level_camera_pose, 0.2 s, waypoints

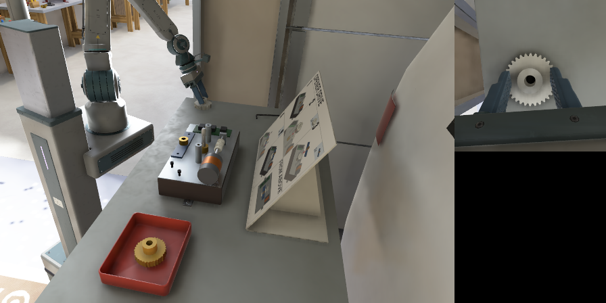R -74 537 1199, 42 90 -10, -21 -1 -98, 48. Base. Camera 573, 2 55 83, 100 -5 0
R482634550542590490479499402048 B500500500

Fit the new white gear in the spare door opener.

R481634550543590490479499402048
